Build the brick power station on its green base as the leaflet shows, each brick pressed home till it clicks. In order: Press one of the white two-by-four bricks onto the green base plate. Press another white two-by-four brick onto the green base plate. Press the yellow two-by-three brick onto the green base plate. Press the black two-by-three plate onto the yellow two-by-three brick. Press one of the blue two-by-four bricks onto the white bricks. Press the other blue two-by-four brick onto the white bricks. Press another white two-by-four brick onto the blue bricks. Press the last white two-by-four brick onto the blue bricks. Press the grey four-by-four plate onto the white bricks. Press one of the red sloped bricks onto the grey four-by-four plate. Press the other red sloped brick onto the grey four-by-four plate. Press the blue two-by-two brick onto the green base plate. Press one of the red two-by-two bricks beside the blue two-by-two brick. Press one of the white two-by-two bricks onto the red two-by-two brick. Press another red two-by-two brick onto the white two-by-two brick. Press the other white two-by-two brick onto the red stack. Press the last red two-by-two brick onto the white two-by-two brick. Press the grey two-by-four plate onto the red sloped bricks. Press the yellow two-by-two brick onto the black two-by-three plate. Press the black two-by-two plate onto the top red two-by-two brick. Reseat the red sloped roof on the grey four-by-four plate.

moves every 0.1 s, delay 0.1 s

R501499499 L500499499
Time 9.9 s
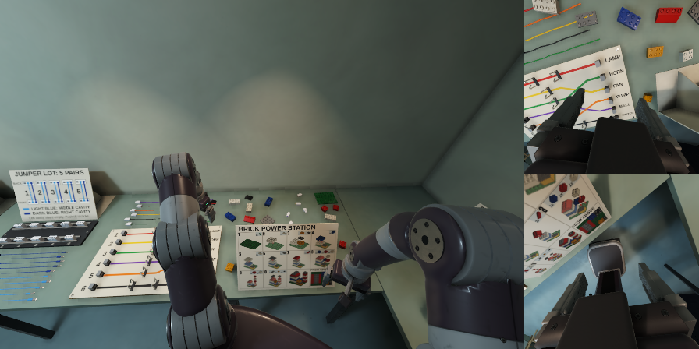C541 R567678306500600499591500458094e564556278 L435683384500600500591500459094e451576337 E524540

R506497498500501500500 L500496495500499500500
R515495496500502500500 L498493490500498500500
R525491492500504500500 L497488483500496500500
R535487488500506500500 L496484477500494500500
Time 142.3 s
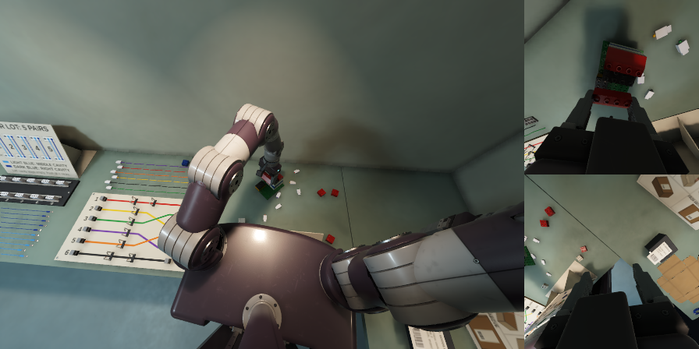C560 R619637271500600500574500433074e568536255 L511710362491599491569500427062e499593335 E512560

L504507501500502499500
L500503499500501500500
hold
hold
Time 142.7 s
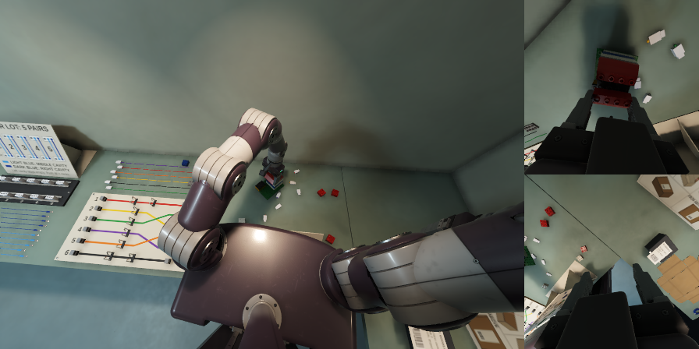C560 R619637271500600500574500433074e568536255 L513712362491599491568500426062e500595336 E512560

L499499500
hold
hold
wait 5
L502501502
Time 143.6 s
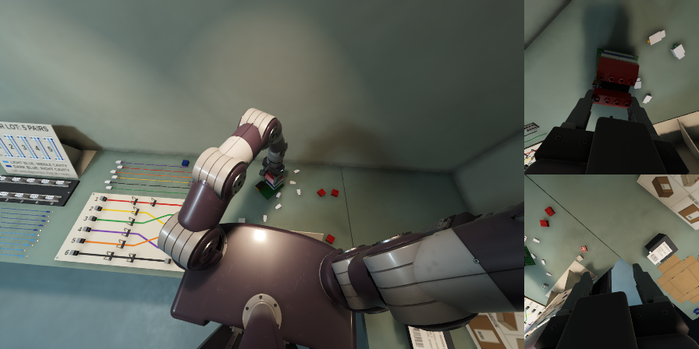C560 R619637271500600500574500433074e568536255 L513712363491599491568500426062e500595336 E512560

L505502504
L506503504500501500500
L505503504501501499500
L502503502
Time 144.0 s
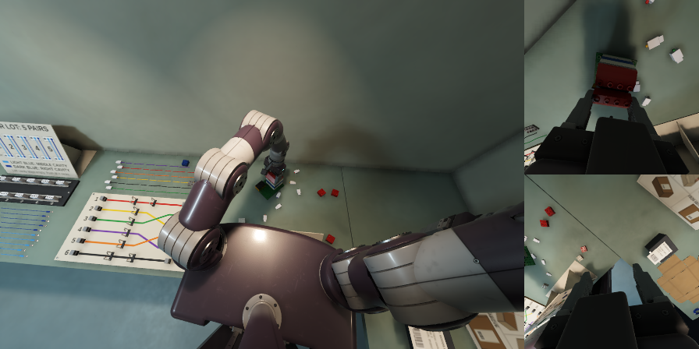C560 R619637271500600500574500433074e568536255 L515713364490599491567500426062e501598336 E512560

L501501501
L500502500500500500500
L499503499
L499503499
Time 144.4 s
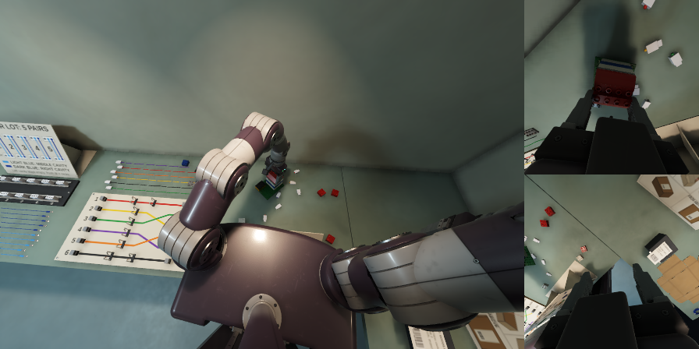C560 R619637271500600500574500433074e568536255 L516715365491599492567500426062e502600336 E512560

L499502499
hold
hold
hold
L498506499
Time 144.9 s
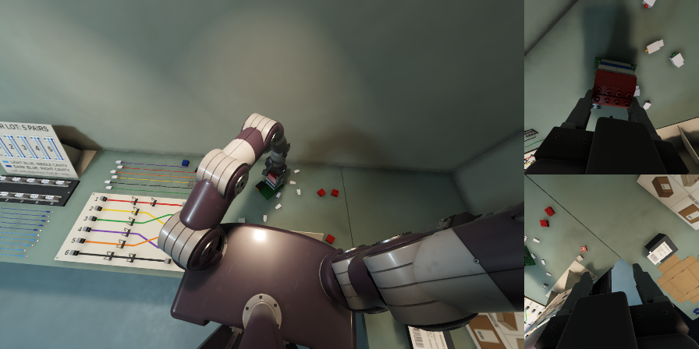C560 R619637271500600500574500433074e568536255 L516715365491599492567500426062e502600336 E512560

L498511499
L498514499
L498515499
hold
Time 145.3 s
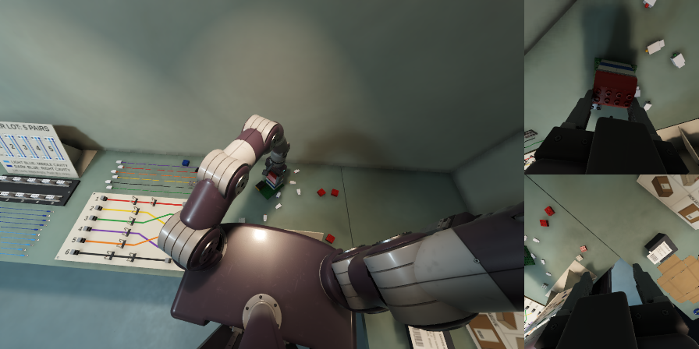C560 R620637271500600501574500433074e568536256 L516716366491599492567500426062e502602338 E512560

L498513499
L498507499
L498502499
L498501499
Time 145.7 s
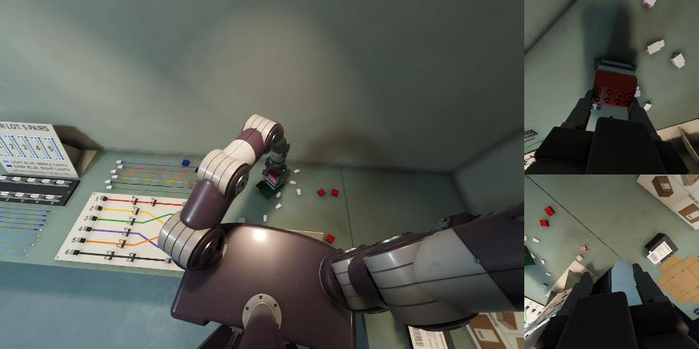C560 R619637271500600500574500433074e568536255 L516716365491599492567500426062e502601337 E512560

hold
hold
L499501499500500500511
hold
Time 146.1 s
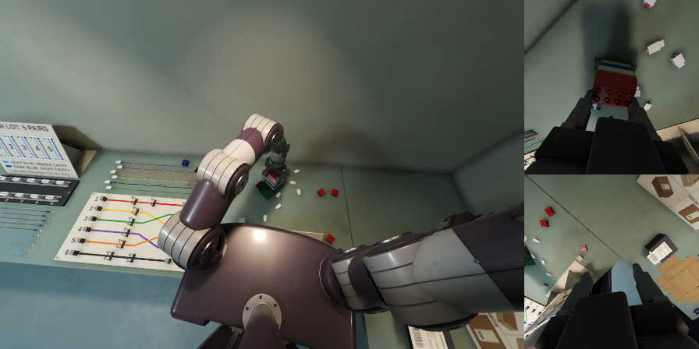C560 R619637271500600500574500433074e568536255 L516716365491599492567500426073e502601337 E512560

hold
hold
L499497499
L498488499
